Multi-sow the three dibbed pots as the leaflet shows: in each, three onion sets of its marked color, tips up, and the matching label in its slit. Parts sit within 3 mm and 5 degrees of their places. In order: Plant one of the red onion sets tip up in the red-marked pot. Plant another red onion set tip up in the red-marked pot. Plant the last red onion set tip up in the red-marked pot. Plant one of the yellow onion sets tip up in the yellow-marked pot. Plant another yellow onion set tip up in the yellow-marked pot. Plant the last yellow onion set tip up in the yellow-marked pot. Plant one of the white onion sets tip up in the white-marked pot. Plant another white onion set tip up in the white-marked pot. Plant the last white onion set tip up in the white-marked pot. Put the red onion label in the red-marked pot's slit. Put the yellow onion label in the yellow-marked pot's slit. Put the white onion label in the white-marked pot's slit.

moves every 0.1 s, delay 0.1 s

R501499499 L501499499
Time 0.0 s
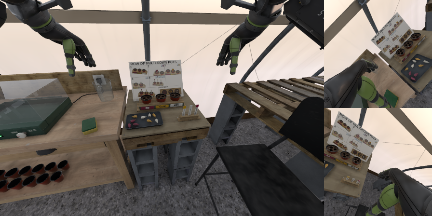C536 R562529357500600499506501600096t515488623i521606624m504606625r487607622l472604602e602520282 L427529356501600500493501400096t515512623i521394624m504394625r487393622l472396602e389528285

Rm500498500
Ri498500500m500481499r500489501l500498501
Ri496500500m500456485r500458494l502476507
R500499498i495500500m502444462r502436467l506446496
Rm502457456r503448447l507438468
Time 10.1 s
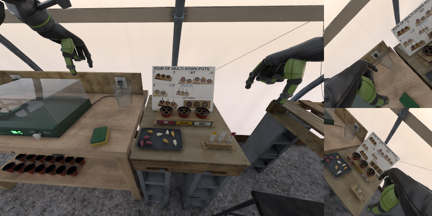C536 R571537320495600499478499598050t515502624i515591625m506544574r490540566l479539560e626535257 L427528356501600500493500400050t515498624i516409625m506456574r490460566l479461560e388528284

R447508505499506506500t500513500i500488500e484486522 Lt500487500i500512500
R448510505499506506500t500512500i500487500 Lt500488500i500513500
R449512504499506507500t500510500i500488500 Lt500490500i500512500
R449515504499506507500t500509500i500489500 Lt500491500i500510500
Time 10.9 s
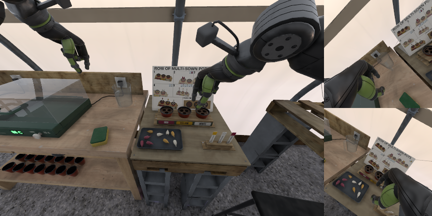C536 R527549326477597499497500600017t515523624i515568625m506544574r490540566l479539560e610526278 L427528356501600500493500400015t515475624i515433625m506456574r490460566l479461560e389528284

R456528504500506507500t501513497i501490497m500500499r500500499l500500499 Lt501488497i502512497m500500497r500499498l500499498
R458532503501506506500t501521494i502483494m500500497r500500497l501500498 Lt500497499i500503499m500500499r500499500l500499500
R461535503501506506500t500503500i500498500m500500499r500499500l500501500 Lt501492498i501507498m500500498r500499498l500499498
R465539503501506507500t499492502i498509503m500500501r500500501l500500501 Lt499505502i498493502m500500502r500500501l500500501
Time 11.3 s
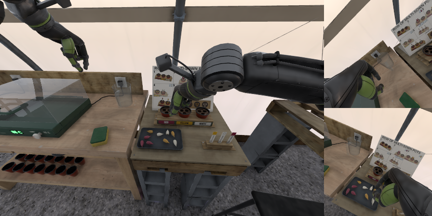C536 R508562328468595502506500600000t516540621i517553621m506544572r490540564l479539558e598526288 L427528356501600500493500400005t516468623i516440624m506456573r490459565l478461559e389528284

R469542502501506507500i498513504 Li499494502
R475545501501507506500e479520519 Li499494502
R479548500501507506500t500497501e481523517
R485550500501506506500e485531515
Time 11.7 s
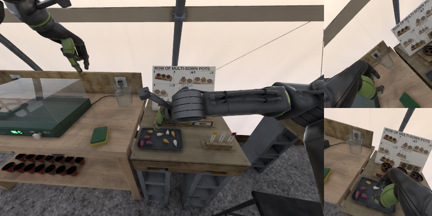C536 R495581330460591507516500599011t515529624i515565625m506544574r490540566l478539559e588533298 L427528356501600500493500400011t515472624i515434625m506456574r490460566l478461559e389528284

R490550500501506506500e490536513
R495540499501505506500e495531508
R498528498502504505500e497523504
R500515499501503502500
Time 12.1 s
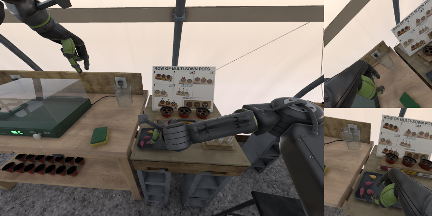C536 R491601330453587511524500597012t515528625i515565625m506544574r490540566l478539559e583547303 L427528356501600500493500400012t515472625i515434625m506456574r490460566l478461559e389528284

R500505499
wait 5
L500499498
hold
hold
hold
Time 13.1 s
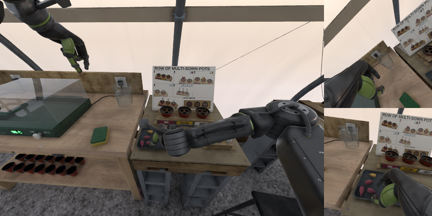C536 R491603330452587513526500597012t515528625i515565625m506544574r490540566l478539559e582550303 L427528355501600500493500400012t515472625i515434625m506456574r490460566l478461559e389528284

R494507506500502501500
R488514511500504501500
R490516508
R496513502
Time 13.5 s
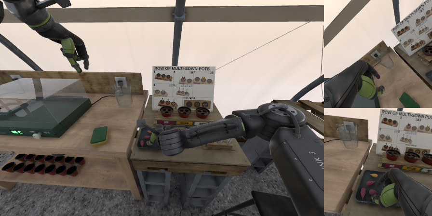C536 R489606333452587514529501596012t515528625i515565625m506544574r490540566l478539559e579552305 L427528355501600500493500400012t515472625i515434625m506456574r490460566l478461559e389528284

R500509499 L500499498
R501505499
hold
hold
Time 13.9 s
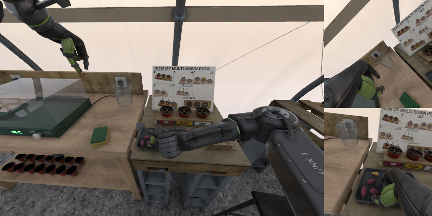C536 R488611334452587514529500596012t515528625i515565625m506544574r490540566l478539559e578555305 L427528355501600500493500400012t515472625i515434625m506456574r490460566l478461559e389528284

R500499499t500507500i500496500
hold
Ri500495500
Rt500505500i500495500
Ri501495500
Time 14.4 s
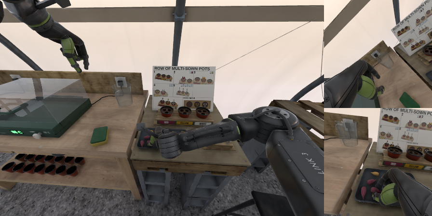C536 R488611334452587514529500596004t515534625i515562625m506544574r490540566l478539559e578556305 L427528355501600500493500400012t515472625i515434625m506456574r490460566l478461559e389528284

Rt500503499i500498499
Rt500504498i500497498m500500498r500500498l501500498
Rt501507498i501495498m500500497r500500497
Ri501494499l501500497
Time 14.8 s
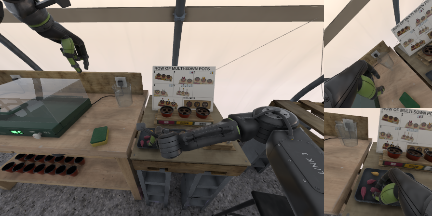C536 R488611334452587514529500596002t515535625i516560625m506544574r490540565l479539559e578556305 L427528355501600500493500400012t515472625i515434625m506456574r490460566l478461559e389528284

Rm500500497r500501498
hold
R500498499m500500498r500501498l500501499
R500494499
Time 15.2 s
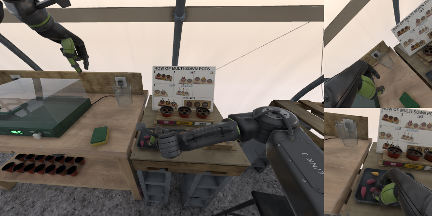C536 R488611334452587514529500596001t515536625i516560626m506544570r490541562l479539556e578556305 L427528355501600500493500400012t515472625i515434625m506456574r490460566l478461559e389528284

R500488499500500499500e500489500
R500486499499498495500
R499486501498495491500
R500484504497492488500
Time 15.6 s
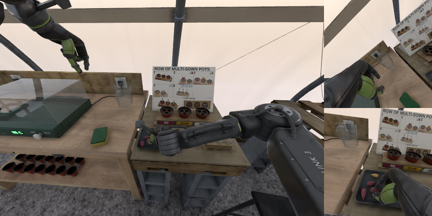C536 R488608334454588513528500596001t515536625i516560626m506544569r490541561l479540556e578552305 L427529355501600500493501400012t515472625i515434625m506456574r490460566l478461559e389528284

R501480506497491485500
R502478508497491484500
R503480511498491484500
R504482513499491485500
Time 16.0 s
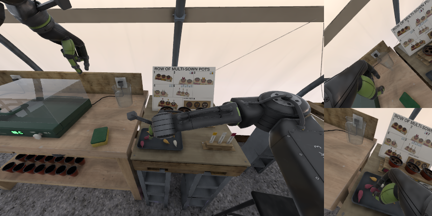C536 R489600336472596504516500599001t515536625i516559626m506544569r490541561l479540556e574542305 L427529355501600500493500400012t515472625i515434625m506456574r490460566l478461559e389528284

R505484514499491485500
R506486515499491484500e487484497
R506487517500491484500e486485497
R506489517501491484500
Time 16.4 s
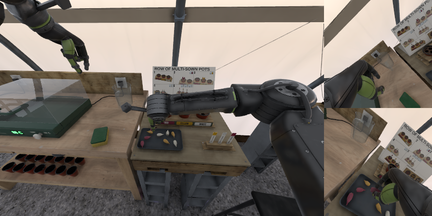C536 R492593343495600499502501600001t515536625i516559626m506544569r490541561l479540556e569534304 L427528355501600500493500400012t515472625i515434625m506456574r490460566l478461559e389528284

R507490517502491484500
R508493517502491485500
R508493518503491485500
R508494518504491485500
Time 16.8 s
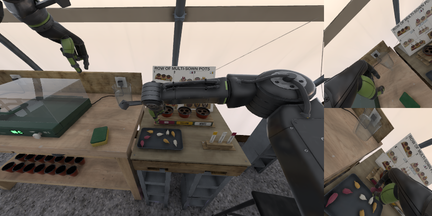C536 R496589351518598501488501599001t515536625i516559626m506544569r490541561l479540556e564530303 L427528355501600500493500400012t515472625i515434625m506456574r490460566l478461559e389528284

R507494517504491485500
R508496517504491485500
R508497517505491485500
R509497517505491485500
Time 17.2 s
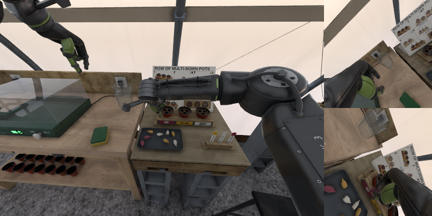C536 R500587359539592510475500597001t515536625i516559626m506544569r490541561l479540556e559528303 L427528355501600500493500400012t515472625i515434625m506456574r490460566l478461559e389528284

R508497517505491485500e490497499
R508499517506491485500
R509499517507491486500
R509501517507491487500
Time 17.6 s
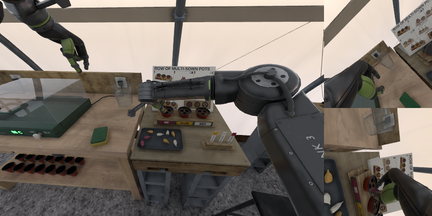C536 R505586368557579523462501592001t515536625i516559626m506544569r490541561l479540556e554527303 L427528355501600500493500400012t515472625i515434625m506456574r490460566l478461559e389528284

R510501517508491486500e499508503
R509503516508490486500e503512504
R509504516508491487500e502512504
R508505512508492489500
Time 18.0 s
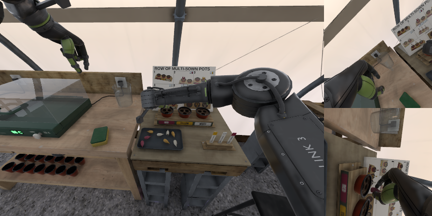C536 R509586376567563539449501586001t515536625i516559626m506544569r490541561l479540556e554530304 L427528355501600500493500400012t515472625i515434625m506456574r490460566l478461559e389528284

R505504507507494492500e503509503
R503502503504496496500e504511504
R502501500501498498500
R501500499
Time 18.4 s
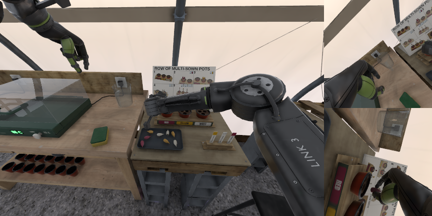C536 R511588381570550550442500581001t515536625i516559626m506544569r490541561l479540556e555533305 L427528355501600500493500400012t515472625i515434625m506456574r490460566l478461559e389528284

hold
hold
hold
R500507497502500503500
R500515496503500505500
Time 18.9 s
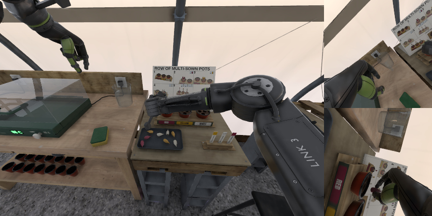C536 R511588381570550551441501581001t515536625i516559626m506544569r490541561l479540556e556533305 L427528355501600500493500400012t515472625i515434625m506456574r490460566l478461559e389528284

R501515497502500504500
R501510499
R501507499
R501505499
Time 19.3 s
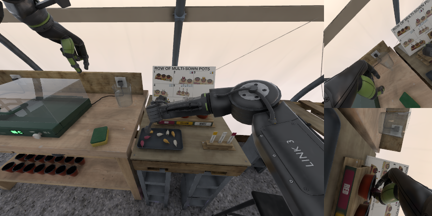C536 R511594380568552552441495581001t515536625i516559626m506544569r490541561l479540556e557537306 L427528355501600500493500400012t515472625i515434625m506456574r490460566l478461559e389528284

R501503499
hold
R500500499
hold
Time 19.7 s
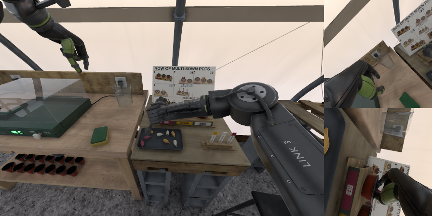C536 R511596380568552552441495581001t515535625i516559626m506544569r490541561l479540556e557538307 L427528355501600500493500400012t515472625i515434625m506456574r490460566l478461559e389528284

hold
hold
Rt501503499i500497499
Rt500501500i500501500
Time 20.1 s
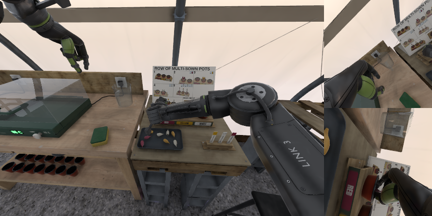C536 R511596380568552552441495581001t515535625i516559626m506544569r490541561l479540556e556538307 L427528355501600500493500400012t515472625i515434625m506456574r490460566l478461559e389528284

Rt500498500i500502500
Rt500496500i500504500
Rt500493500i499506500m500500501r500500501l500500501
Rt500495500i499504500m500500502r500500502l500500502
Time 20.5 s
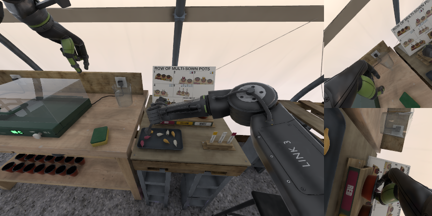C536 R511596380568552552441495581004t515533625i516561626m506544569r490541561l479540556e556538307 L427528355501600500493500400012t515472625i515434625m506456574r490460566l478461559e389528284

Rm500499503r500499503
Rm500499503r500499503l500500502
R501497499m500500502r500500502
R501493499m500500502r500500502l500500501
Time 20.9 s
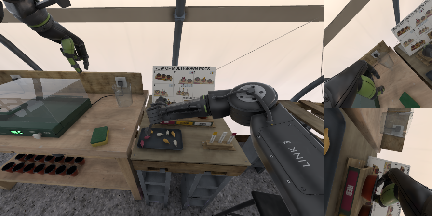C536 R511596380568552552441495581010t515529625i515565626m506543571r490540563l479540557e556538307 L427528355501600500493500400012t515472625i515434625m506456574r490460566l478461559e389528284

R500488498m500501502
R500485498l500499501
R499485495500498501500t500499500i500501500
R495488490499493502500
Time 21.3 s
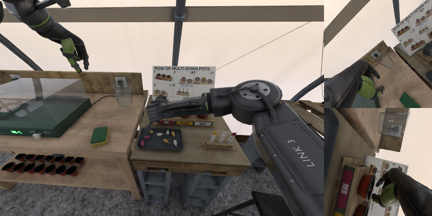C536 R511592380568552552441495581011t515529625i515565626m506543574r490540566l478540559e557536306 L427528355501600500493500400012t515472625i515434625m506456574r490460566l478461559e389528284

R488492482499488503500
R482495473498485503500
R478497468497483504500
R477497468497482504500e513493496
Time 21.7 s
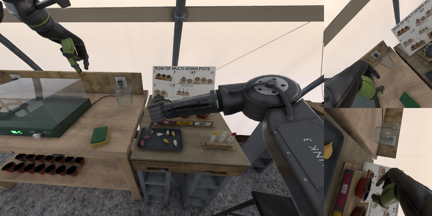C536 R505588373557555561429494571012t515528625i515566626m506544574r490540566l478539559e563533304 L427528355501600500493500400012t515472625i515434625m506456574r490460566l478461559e389528284

R478499468497483504500e511495497
R477501468497483504500e510499498
R477502469497483504500e510501499
R478503468496482503500
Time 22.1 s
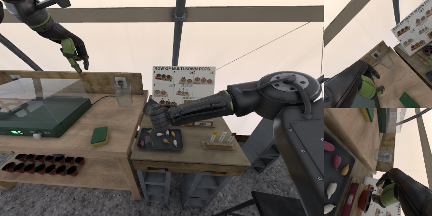C536 R494588360535561571414491550012t515528625i515566626m506544574r490540566l478539559e568531303 L427528355501600500493500400012t515472625i515434625m506456574r490460566l478461559e389528284

R478503469496482503500
R477505469496483503500
R478507470495483502500
R478509471495482502500e501505501
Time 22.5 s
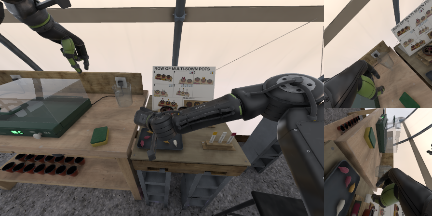C536 R483590347513566574404489527012t515528625i515566626m506544574r490540566l478539559e571532303 L427528355501600500493500400012t515472625i515434625m506456574r490460566l478461559e389528284

R479512471496482502500
R480517473496483502500
R485519479495484501500
R492518488496486501500
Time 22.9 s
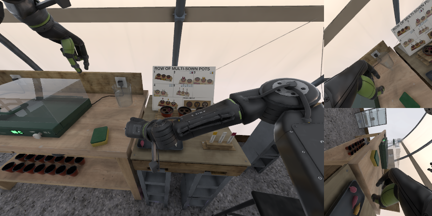C536 R473596336492571570401488502012t515528625i515566626m506544574r490540566l478539559e571536304 L427528355501600500493500400012t515472625i515434625m506456574r490460566l478461559e389528284

R497513494497490501500
R500506498
R500501499
R500500499500499500500
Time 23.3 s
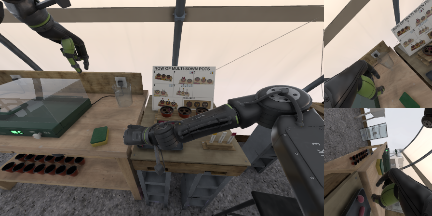C536 R470602332481573565402486488012t515528625i515566626m506544574r490540566l478539559e573539305 L427528355501600500493500400012t515472625i515434625m506456574r490460566l478461559e389528284

hold
hold
hold
R498506498
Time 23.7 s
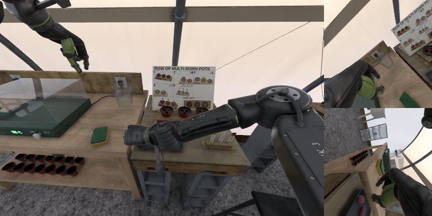C536 R470602332481574565402486487012t515528625i515566626m506544574r490540566l478539559e573540305 L427528355501600500493500400012t515472625i515434625m506456574r490460566l478461559e389528284

R497513498499501500500
R499514498
R501509499
R504506500
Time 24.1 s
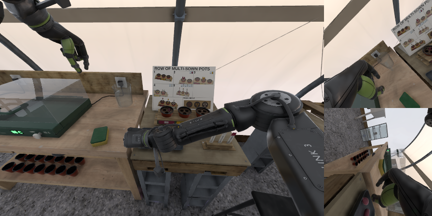C536 R469606332481574564402486488012t515528625i515566626m506544574r490540566l478539559e572544306 L427528355501600500493500400012t515472625i515434625m506456574r490460566l478461559e389528284

R505504500
R505502500
R505501500
R506500500
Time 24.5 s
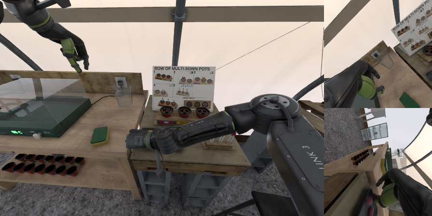C536 R471608332481574565402486488012t515528625i515566626m506544574r490540566l478539559e574546306 L427528355501600500493500400012t515472625i515434625m506456574r490460566l478461559e389528284

R506499500
R505496499
R504492499500500499500
R507488499501499496500
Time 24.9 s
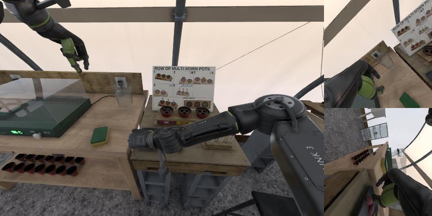C536 R473608332481574564402486488012t515528625i515566626m506544574r490540566l478539559e576546305 L427528355501600500493500400012t515472625i515434625m506456574r490460566l478461559e389528284

R511487498502498493500e496462492
R514490497502497491500e496463491
R515495496501497492500e498472491
R511498497501499495500
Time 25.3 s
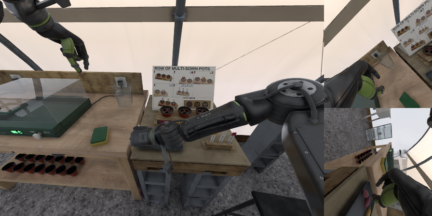C536 R478604332486574566401495485012t515528625i515566626m506544574r490540566l478539559e575533302 L427528355501600500493500400012t515472625i515434625m506456574r490460566l478461559e389528284

R505500499
R501500499500500499500
hold
R500499499
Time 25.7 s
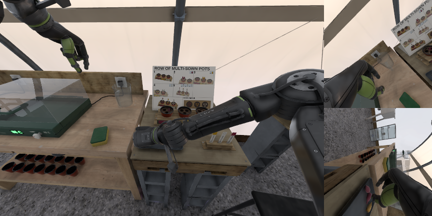C536 R481603332489574566401500484012t515528625i515566626m506544574r490540566l478539559e575529301 L427528355501600500493500400012t515472625i515434625m506456574r490460566l478461559e389528284

hold
hold
R499506498500504500500
R497513498500507500500
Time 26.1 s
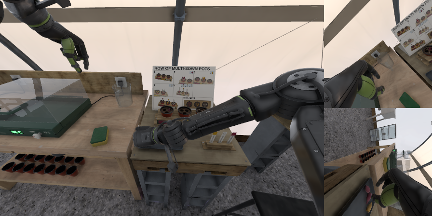C536 R481603332489574566401500484012t515528625i515566626m506544574r490540566l478539559e575528301 L427528355501600500493500400012t515472625i515434625m506456574r490460566l478461559e389528284

R497515498500505500500
R499512499
R500509499
R501505499
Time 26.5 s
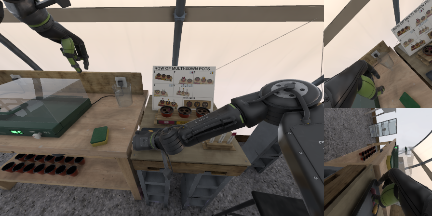C536 R480610331494575566400500490012t515528625i515566626m506544574r490540566l478539559e573535304 L427528355501600500493500400012t515472625i515434625m506456574r490460566l478461559e389528284

R501502499
hold
hold
Rt500506500i500494500
hold
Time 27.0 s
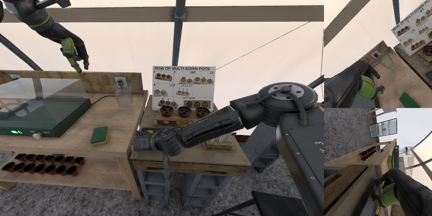C536 R480611331494575566400500490012t515528625i515566626m506544574r490540566l478539559e573537304 L427528355501600500493500400012t515472625i515434625m506456574r490460566l478461559e389528284

Rt500506500i500493500
Rt500506500i501494500
Rt501505498i501494498m500500499r500500499
Rm500500497r500500497l501501498
